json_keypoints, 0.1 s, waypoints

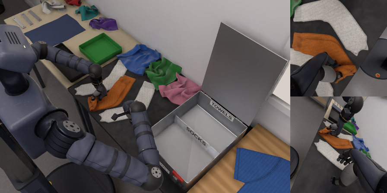R 422 -112 904, 0 0 -100, 36 93 0, 53, tips 15 13 124, 21 81 125, 4 81 125, -12 81 122, -27 82 109. L 376 146 831, -59 26 -76, -70 30 64, 0, tips 17 -38 125, 22 -53 126, 5 -49 126, -13 -47 121, -28 -49 109. Base. Camera -26 -738 2062, 41 46 -79, 73 -68 -1
{"right": {"points": [421.8, -111.3, 1023.7, 409.3, -145.3, 903.7, 435.6, -77.7, 903.7], "thumb": [15.1, 13.0, 124.3], "index": [21.3, 80.6, 125.1], "middle": [4.2, 80.6, 124.9], "ring": [-12.4, 80.6, 121.8], "little": [-27.2, 82.4, 108.7]}, "left": {"points": [446.8, 114.6, 923.0, 369.0, 148.7, 837.7, 383.0, 142.7, 824.8], "thumb": [16.5, -38.4, 125.2], "index": [21.5, -52.9, 126.4], "middle": [5.5, -48.7, 125.8], "ring": [-12.7, -46.6, 121.4], "little": [-27.9, -48.6, 109.3]}, "base": [0.0, 0.0, 0.000]}

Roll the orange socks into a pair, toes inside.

{"right": {"points": [422.5, -111.7, 1024.0, 409.6, -145.5, 903.9, 436.1, -78.0, 904.0], "thumb": [15.2, 13.1, 124.3], "index": [21.3, 80.7, 125.1], "middle": [4.3, 79.9, 124.9], "ring": [-12.4, 81.0, 121.1], "little": [-27.1, 81.8, 109.2]}, "left": {"points": [459.8, 103.1, 915.9, 376.3, 144.5, 839.6, 388.8, 138.4, 825.2], "thumb": [19.0, -73.1, 108.4], "index": [18.8, -30.9, 116.5], "middle": [4.4, -40.2, 121.3], "ring": [-12.7, -47.5, 121.2], "little": [-27.7, -49.4, 109.3]}, "base": [0.0, 0.0, 0.001]}
